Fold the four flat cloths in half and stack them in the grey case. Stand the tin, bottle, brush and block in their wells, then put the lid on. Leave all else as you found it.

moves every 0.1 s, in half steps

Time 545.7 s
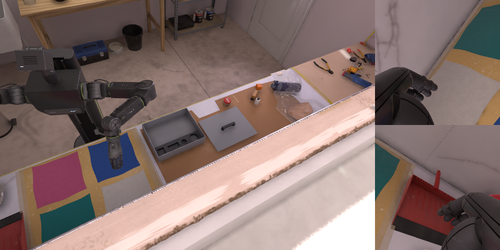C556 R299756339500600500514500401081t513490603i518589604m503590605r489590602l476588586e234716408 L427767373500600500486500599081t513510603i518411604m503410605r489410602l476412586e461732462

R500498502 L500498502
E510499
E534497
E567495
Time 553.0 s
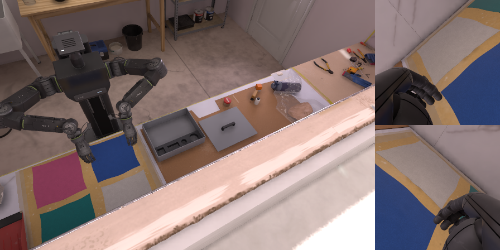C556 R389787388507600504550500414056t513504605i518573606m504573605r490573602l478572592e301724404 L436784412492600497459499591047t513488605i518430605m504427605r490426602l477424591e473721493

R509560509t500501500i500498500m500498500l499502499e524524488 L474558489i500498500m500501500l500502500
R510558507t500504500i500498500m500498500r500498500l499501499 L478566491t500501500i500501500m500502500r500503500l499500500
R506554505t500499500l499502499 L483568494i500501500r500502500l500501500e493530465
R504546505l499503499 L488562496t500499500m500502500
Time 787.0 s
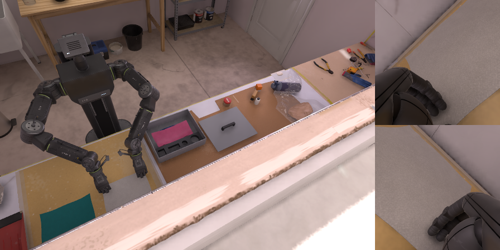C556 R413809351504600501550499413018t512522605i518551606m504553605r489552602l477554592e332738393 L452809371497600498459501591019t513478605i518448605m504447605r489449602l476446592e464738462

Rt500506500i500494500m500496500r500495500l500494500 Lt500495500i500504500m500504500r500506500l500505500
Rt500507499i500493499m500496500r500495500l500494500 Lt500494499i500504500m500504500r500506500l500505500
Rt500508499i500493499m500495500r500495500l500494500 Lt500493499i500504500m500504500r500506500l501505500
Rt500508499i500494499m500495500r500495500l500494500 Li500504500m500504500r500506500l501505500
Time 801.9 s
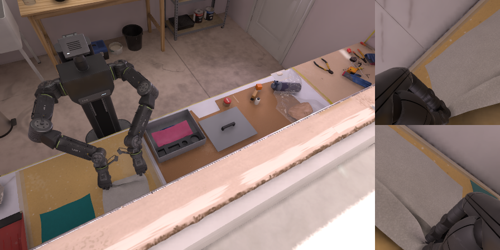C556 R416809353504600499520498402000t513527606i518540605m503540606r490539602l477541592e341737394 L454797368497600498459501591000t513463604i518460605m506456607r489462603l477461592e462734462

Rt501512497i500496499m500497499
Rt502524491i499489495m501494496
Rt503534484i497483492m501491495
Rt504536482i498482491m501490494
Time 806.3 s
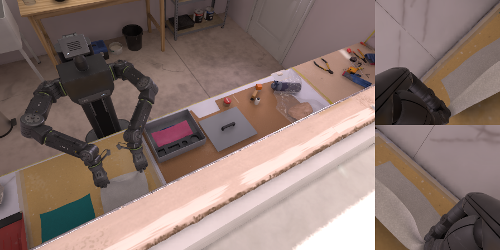C556 R418784348503600501545500411000t513532605i518540605m503539605r490538602l477539592e336728395 L457781367497600498461501592000t513463604i518460605m506456607r489462603l477461592e462728463

R501434498500490500500 L504436505502500501500
R502436501500492500500 L503434506
R500434504500494500500 L501436510
R498432508500496500500 L501434514
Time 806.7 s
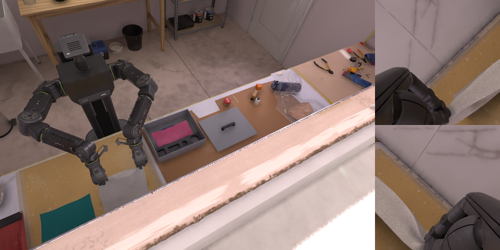C556 R419775348503600502549500413000t513532605i518540605m503539605r490538602l477539592e335725396 L457772367497600499461500592000t513463604i518460605m506456607r489462603l477461592e462724465

R498432512500496500500 L499434518
R497432517e500470512 L497434521500498500500
R496434519 L496434523
R494434522500498500500 L492436526e496466516
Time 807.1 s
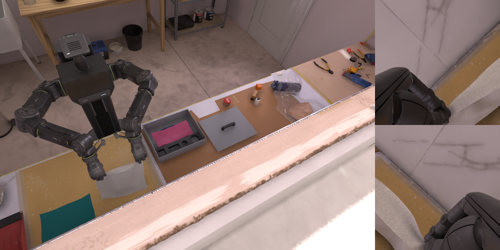C556 R418764350503600502550500413000t513532605i518540605m503539605r490538602l477539592e334720398 L457761370497600499460500592000t513463604i518460605m506456607r489462603l477461592e462719467

R495434525 L491434527500498500500
R494436527 L492438530500496500500
R495438529500498500500 L491440532
R495440529 L493442533
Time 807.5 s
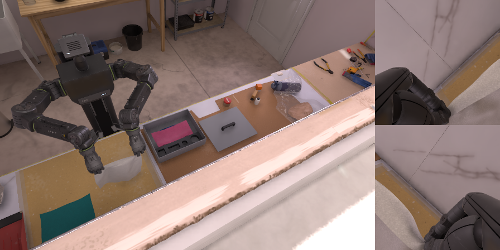C556 R418753354503600502551500414000t513532605i518540605m503539605r490538602l477539592e333715400 L456750375497600499458500591000t513463604i518460605m506456607r489462603l477461592e462713471

R494442531 L491444532500498500500
R493444533500498500500 L492448535
R490448534 L490450538
R488450537499498502500e491472516 L488452541500498500500
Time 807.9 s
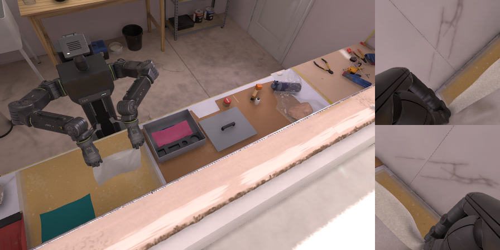C556 R417745359503600502552500414000t513532605i518540605m503539605r490538602l477539592e331711402 L454742379497600498457500591000t513463604i518460605m506456607r489462603l477461592e463709475

R487452543e490470517 L486454545e501470531
R487454548500498500500e487464523 L486456549
R486458549e486462524 L484460548
R485462547502498501500e485466522 L485464547500498500500e500472532
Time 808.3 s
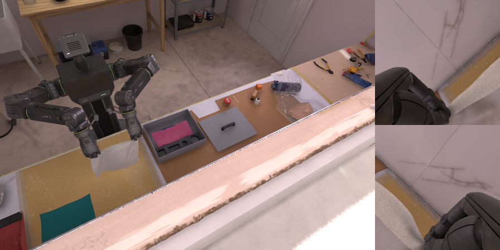C556 R415737367503600501552500415000t513532605i518540605m503539605r490538602l477539592e328705405 L452734388497600498457501590000t513463604i518460605m506456607r489462603l477461592e464704481

R487466543e487474518 L486468545e496468532
R487472539500498500500e489478515 L487474539e495472529
R490478534500498500500e489480515 L490478534
R491482527e493480517 L491482527
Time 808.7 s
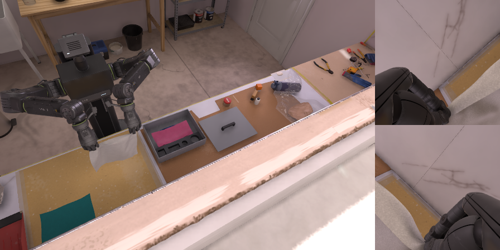C556 R413732373503600502553500415000t513532605i518540605m503539605r490538602l477539592e326701408 L450730394497600498456501590000t513463604i518460605m506456607r489462603l477461592e463699487

R493486521e497482514 L493486521
Re499488511 L494492515
hold
R497498505
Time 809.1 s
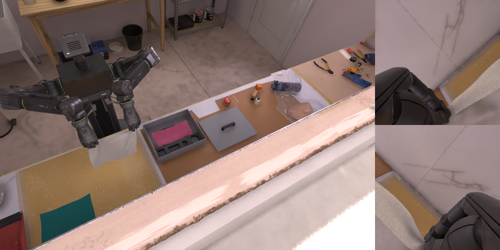C556 R412731375503600502553500415000t513532605i518540605m503539605r490538602l477539592e325698410 L449729396497600498456501590000t513463604i518460605m506456607r489462603l477461592e464698489

hold
hold
hold
hold
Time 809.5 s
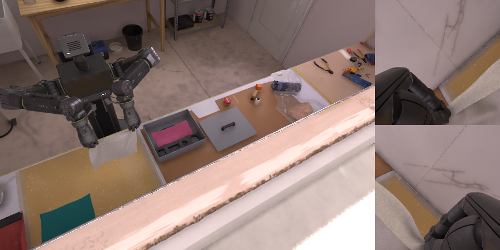C556 R412731375502600502553500415000t513532605i518540605m503539605r490538602l477539592e325698411 L449729396497600498456500590000t513463604i518460605m506456607r489462603l477461592e464698489

hold
hold
hold
hold
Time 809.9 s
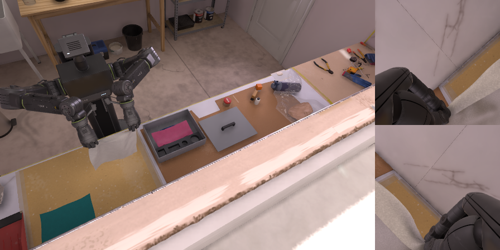C556 R412731375502600502553500415000t513532605i518540605m503539605r490538602l477539592e325698411 L449729396497600498456500590000t513463604i518460605m506456607r489462603l477461592e464698489

hold
hold
hold
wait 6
B500501500
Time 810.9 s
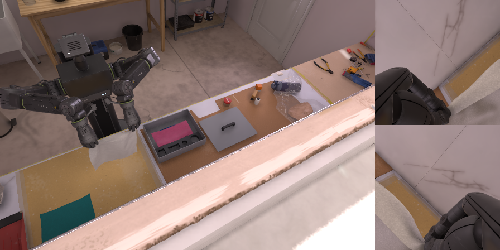C556 R412731375502600502553500415000t513532605i518540605m503539605r490538602l477539592e325698411 L449729396497600498456500590000t513463604i518460605m506456607r489462603l477461592e464698489

B500507500
B500517500
B499528500
B499537501
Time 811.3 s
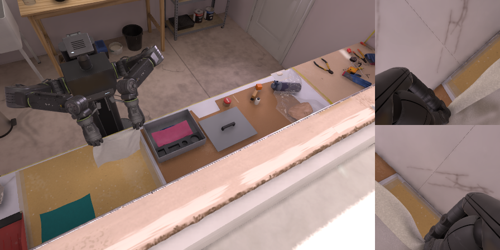C556 R419731379503600502553500415000t513532605i518540605m503539605r490538602l477539592e331698414 L456729400497600498456500590000t513463604i518460605m506456607r489462603l477461592e470698493

B499545501
B499552501
B498558501
B498562501
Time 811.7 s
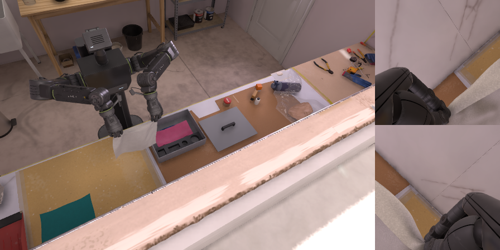C556 R440731391502600502554500416000t513532605i518540605m503539605r490538602l477539592e350698425 L477729412497600498456500590000t513463604i518460605m506456607r489462603l477461592e489698505

B499564501
R502498504 B499565501
B498564501
B498561501
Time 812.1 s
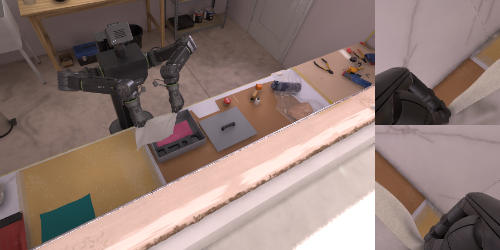C556 R466731406502600502554500416000t513532605i518540605m503539605r490538602l477539592e375698440 L503729428497600498456500590000t513463604i518460605m506456607r489462603l477461592e513698519

B499557501
B499552501
B499545501
B499537500
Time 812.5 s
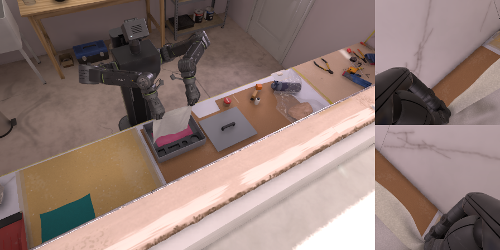C556 R483731417502600502554500416000t513532605i518540605m503539605r490538602l477539592e395698452 L520729438497600498455500589000t513463604i518460605m506456607r489462603l477461592e533698532

L494498499 B499528500
B500518500
hold
hold
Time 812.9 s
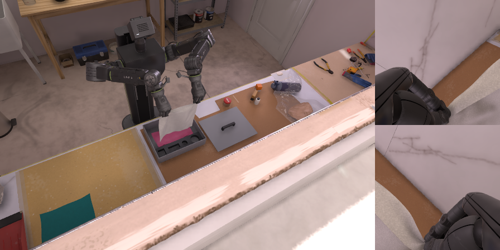C556 R490731421502600502554500416000t513532605i518540605m503539605r490538602l477539592e402698456 L527729443497600498455500589000t513463604i518460605m506456607r489462603l477461592e540698536

hold
hold
hold
hold
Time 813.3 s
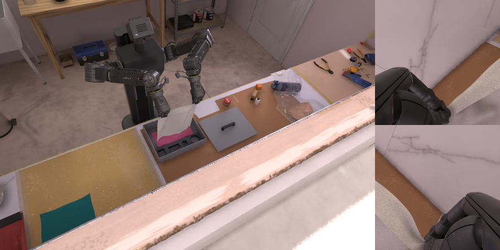C556 R489731421502600502554500416000t513532605i518540605m503539605r490538602l477539592e402698456 L526729442497600498455500589000t513463604i518460605m506456607r489462603l477461592e540698536

hold
hold
hold
hold
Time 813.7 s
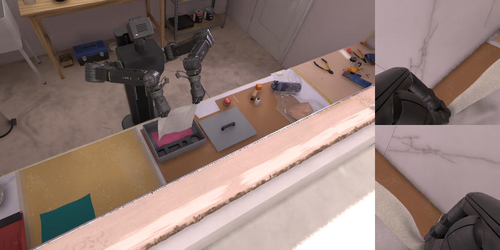C556 R489731421502600502554500416000t513532605i518540605m503539605r490538602l477539592e402698456 L526729442497600498455500589000t513463604i518460605m506456607r489462603l477461592e540698536

hold
hold
hold
hold
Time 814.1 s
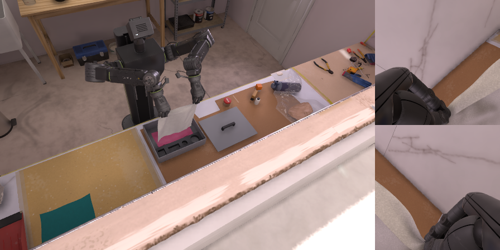C556 R489731421502600502554500416000t513532605i518540605m503539605r490538602l477539592e402698456 L526729442497600498455500589000t513463604i518460605m506456607r489462603l477461592e540698536

hold
hold
hold
hold
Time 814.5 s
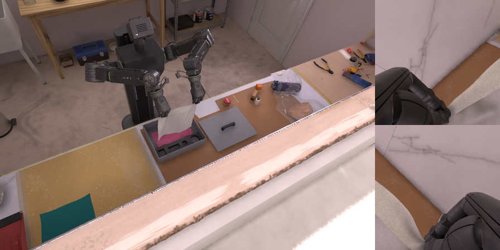C556 R489731421502600502554500416000t513532605i518540605m503539605r490538602l477539592e402698456 L526729442497600498455500589000t513463604i518460605m506456607r489462603l477461592e540698536

hold
hold
hold
hold
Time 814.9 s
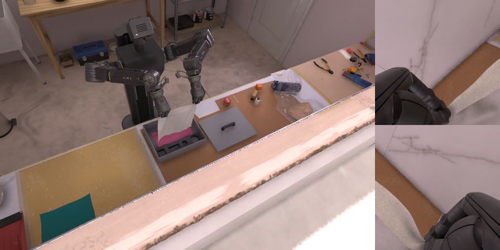C556 R489731421502600502554500416000t513532605i518540605m503539605r490538602l477539592e402698456 L526729442497600498455500589000t513463604i518460605m506456607r489462603l477461592e540698536

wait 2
R497504501 L499502502
R497508501 L497506501
R495516501 L496512500
R495522501500502500500 L495518497500502500500
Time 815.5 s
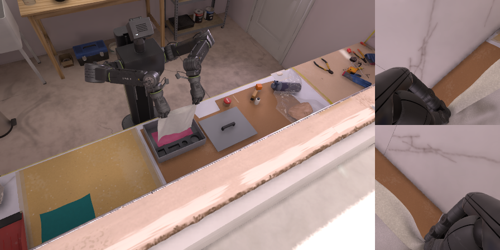C556 R489733421502600502554500416000t513532605i518540605m503539605r490538602l477539592e401698455 L526730442497600498455500589000t513463604i518460605m506456607r489462603l477461592e540699536

R493528500 L495520497
R493532500500502500500 L495522497500502500500
R493532500500502500500 L495524497500502500500
R492532502500502500500 L495524497
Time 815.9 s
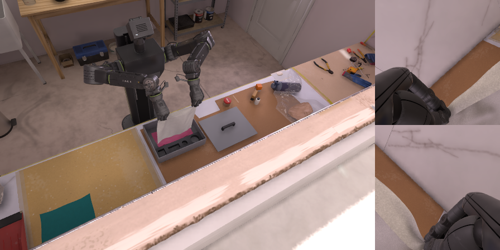C556 R488738420502600502553500415000t513532605i518540605m503539605r490538602l477539592e400700454 L526734441497600498456500590000t513463604i518460605m506456607r489462603l477461592e541700535

R492532502500502500500 L495524497500502500500
R493534500 L495524497500502500500
R493534500501502498500 L495524497500502500500
R493534500501504498500e496506495 L495524497500502500500
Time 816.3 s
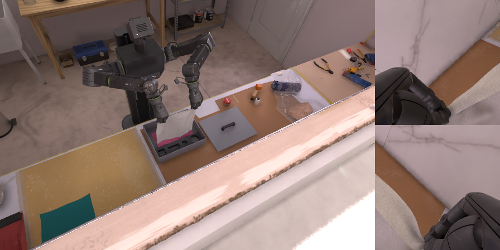C556 R487744420503600502552500415000t513532605i518540605m503539605r490538602l477539592e398702453 L525739440497600499457500591000t513463604i518460605m506456607r489462603l477461592e541701534

R493532500 L495524497
R492528502 L495522497500502500500
R494524503500502500500 L497518498
R495518501 L497512498500502500500
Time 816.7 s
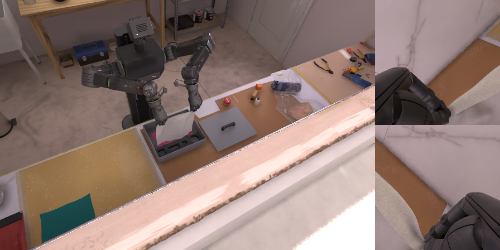C556 R486748420503600502551500414000t513532605i518540605m503539605r490538602l477539592e397702452 L524742439497600499458500591000t513463604i518460605m506456607r489462603l477461592e542703533

R497510501 L497508501
hold
hold
hold
hold
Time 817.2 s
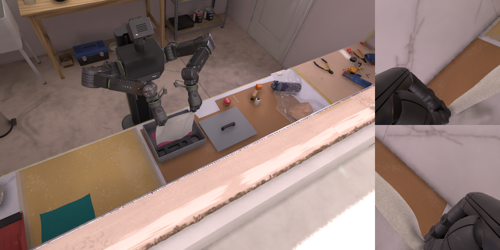C556 R486750420503600502550500414000t513532605i518540605m503539605r490538602l477539592e397703452 L524743439497600499459500591000t513463604i518460605m506456607r489462603l477461592e542703533

hold
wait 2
R501502503 L501502503
R502506504 L502506504
R504512505 L507512504
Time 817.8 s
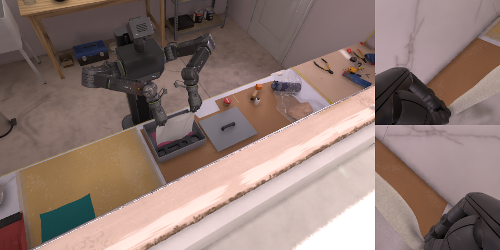C556 R486750420503600502550500414000t513532605i518540605m503539605r490538602l477539592e398703452 L524744439497600499459500591000t513463604i518460605m506456607r489462603l477461592e542703533

R505516507497500501500 L509516505e503502502
R504518509 L508520507
R502520513 L505522507
R498522515 L501522510
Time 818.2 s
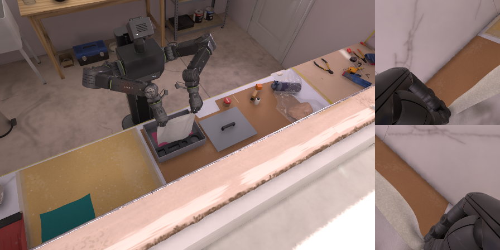C556 R487753421503600501550500414000t513532605i518540605m503539605r490538602l477539592e398703452 L525746440497600499459500591000t513463604i518460605m506456607r489462603l477461592e543704534

R494522518 L496522514
R489522524 L491520523
R485520530 L486518531
R482518536e488494505 L480518539
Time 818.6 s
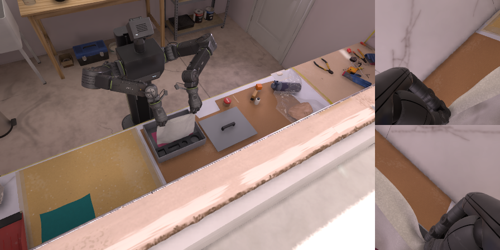C556 R486757424503600501550499414000t513532605i518540605m503539605r490538602l477539592e397703451 L525751442497600499459500591000t513463604i518460605m506456607r489462603l477461592e545704535

R481518537e487494506 L479518541
R482518536e488494505 L479518541
R483520534 L481520537
R481520533 L482520536
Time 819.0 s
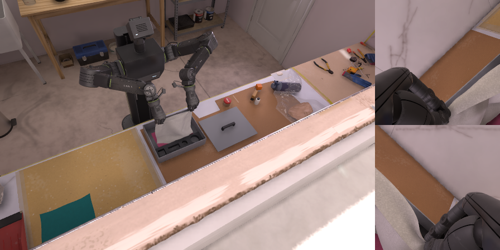C556 R483760430503600501550499414000t513532605i518540605m503539605r490538602l477539592e395702452 L521754449497600498459500591000t513463604i518460605m506456607r489462603l477461592e547704539

R481522533 L482520536
R481520533 L482520536500500500500
R483520534 L482520536e504496516
R483520534 L482520536
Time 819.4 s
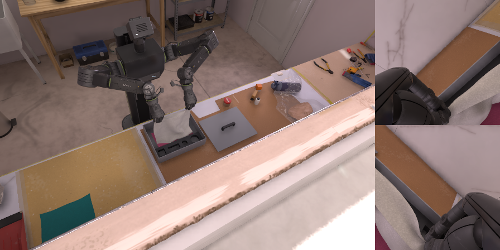C556 R480764435503600501550499413000t513532605i518540605m503539605r490538602l477539592e393702453 L519757454497600498459500591000t513463604i518460605m506456607r489462603l477461592e548704542

R483520534 L482520536
R482520536 L481520537
R482520536 L480518539
R482522536e495496504 L480518539
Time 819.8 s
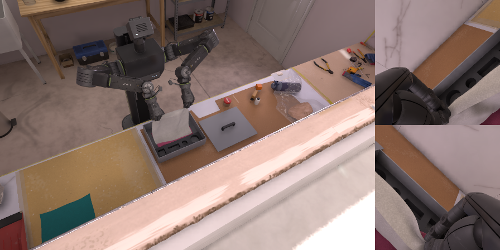C556 R478767441503600501550499414000t513532605i518540605m503539605r490538602l477539592e391702453 L516761460497600498459501591000t513463604i518460605m506456607r489462603l477461592e549703545

R484522532 L481520537
R485524526 L484522532
R487526523 L488526525
R490532517 L490530517
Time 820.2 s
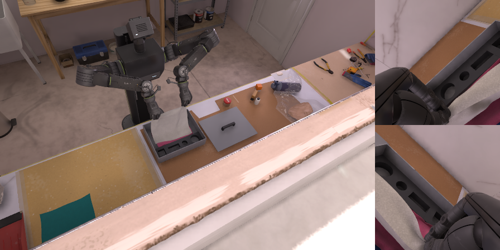C556 R475771445503600501550499414000t513532605i518540605m503539605r490538602l477539592e391702453 L513765465497600498459500591000t513463604i518460605m506456607r489462603l477461592e550704547

R492536514 L492536514e501506494
R494540510 L494540510e502508489
R496540507 L496542507e503510488
R497540505 L498540503e505512484
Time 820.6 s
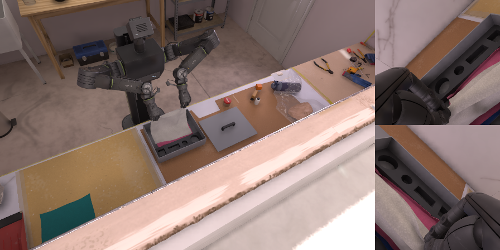C556 R474778447503600501550499414000t513532605i518540605m503539605r490538602l477539592e393704451 L512771467497600498459500591000t513463604i518460605m506456607r489462603l477461592e550705546

R499538502 L499538502
R500534500 L501534498
R501530498 L502530497
R501524498 L502526497
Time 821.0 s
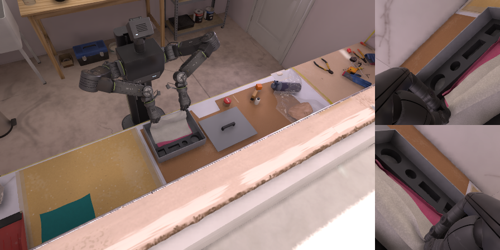C556 R475784447503600501550500414000t513532605i518540605m503539605r490538602l477539592e395707449 L512777467497600498459500591000t513463604i518460605m506456607r489462603l477461592e551707543

R501520498 L502522497
R501516498 L502516497
R499512497 L502512497
hold
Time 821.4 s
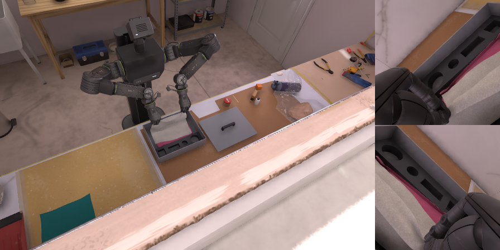C556 R475787446503600501550500414000t513532605i518540605m503539605r490538602l477539592e396708448 L513780466497600499459500591000t513463604i518460605m506456607r489462603l477461592e551709541

hold
R499500502 L499500502
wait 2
R500500500 L501500498
R500500496 L501502494
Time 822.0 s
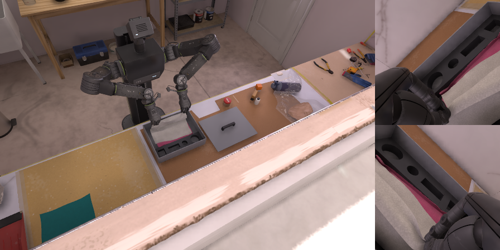C556 R475787446503600501550500414000t513532605i518540605m503539605r490538602l477539592e396709448 L513781465497600498459500591000t513463604i518460605m506456607r489462603l477461592e551710541

R500502493 L503504490
R502504489 L505506484
R503506488e495522488 L507508481
R505508484e497528485 L509510477
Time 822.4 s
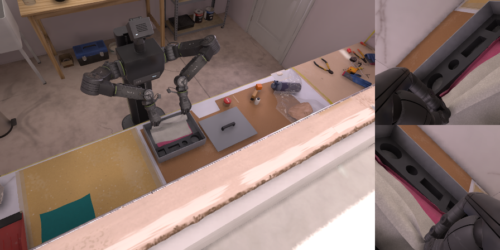C556 R475788445503600501550500414000t513532605i518540605m503539605r490538602l477539592e396710447 L514782463497600499459500591000t513463604i518460605m506456607r489462603l477461592e551710539

R506510482 L511512474
R506512482 L512516472
R507514483 L513518473
R507514483 L512518475e496510479
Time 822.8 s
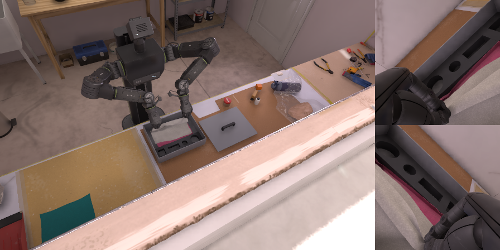C556 R477790441503600501550500414000t513532605i518540605m503539605r490538602l477539592e396714445 L516785458497600499459500591000t513463604i518460605m506456607r489462603l477461592e551712536

R507514483 L514518476e495510481
R507514483 L514520476
R506516485 L512520475
R508516486 L512520475
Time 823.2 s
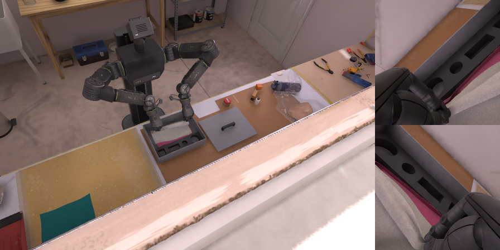C556 R478792438503600501550500414000t513532605i518540605m503539605r490538602l477539592e398716444 L518788454497600499459500591000t513463604i518460605m506456607r489462603l477461592e550714533

R508516486 L513522477
R508516486 L513522477
R506514485 L513524477
R506516485e504522489 L510524478e504528481
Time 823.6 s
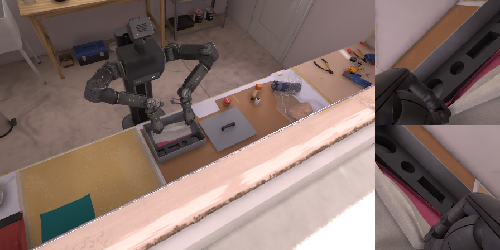C556 R480796435503600501550500414000t513532605i518540605m503539605r490538602l477539592e399718443 L520792449497600499459500591000t513463604i518460605m506456607r489462603l477461592e550717530

R506516485e503528488 L510524478e506534482
R506516485e501532487 L512526479e507536483
R505516487 L511526481e505532484
R505516487 L510526483
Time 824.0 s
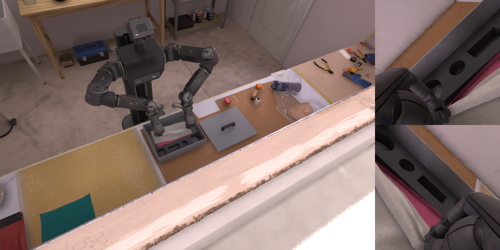C556 R481798433503600501550500414000t513532605i518540605m503539605r490538602l477539592e400722441 L522796446497600499459500591000t513463604i518460605m506456607r489462603l477461592e551722527

R506516490 L508522486
R505512491 L507520488
R503510495 L505514491
R500506496 L504512493
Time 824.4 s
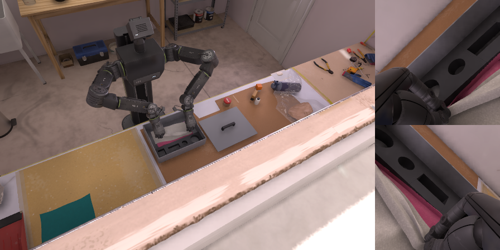C556 R482801431503600501550500414000t513532605i518540605m503539605r490538602l477539592e401724441 L523800443497600499459500591000t513463604i518460605m506456607r489462603l477461592e551725525

hold
hold
R499500502
hold
